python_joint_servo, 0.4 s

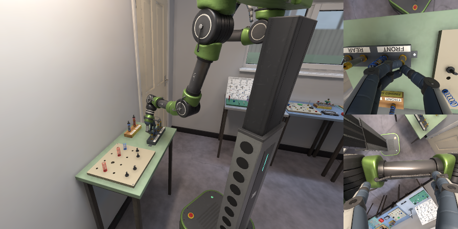R joints 3 80 130 2 110 -1, 246 -234 1642, 0 0 -100, 100 0 0, 126, tips 0 -75 146, 12 74 147, -12 74 147. L joints 0 10 74 -30 -99 -65, 502 259 915, 5 -10 -99, -44 89 -12, 0, tips 0 8 145, 12 -6 144, -12 -3 145. Torso joints 833. Base. Camera -365 775 1537, 70 -57 -43, -63 -78 2
right.servo_j([0.046, 1.403, 2.263, 0.031, 1.918, -0.025])
right.gripper.move(0.126)
right.move_thumb(0.000, -0.075, 0.146)
right.move_index(0.012, 0.074, 0.147)
right.move_middle(-0.012, 0.074, 0.147)
left.servo_j([0.000, 0.179, 1.299, -0.524, -1.733, -1.132])
left.gripper.move(0.000)
left.move_thumb(0.000, 0.008, 0.145)
left.move_index(0.012, -0.006, 0.144)
left.move_middle(-0.012, -0.003, 0.145)
torso.move(0.833)
base.move(0.000, 0.000, 0.000)

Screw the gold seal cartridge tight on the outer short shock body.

right.servo_j([0.040, 1.401, 2.250, 0.028, 1.931, -0.020])
left.servo_j([-0.021, 0.129, 1.309, -0.594, -1.458, -1.502])
left.move_thumb(0.000, -0.003, 0.140)
left.move_index(0.012, 0.002, 0.143)
left.move_middle(-0.012, 0.002, 0.143)
torso.move(0.831)
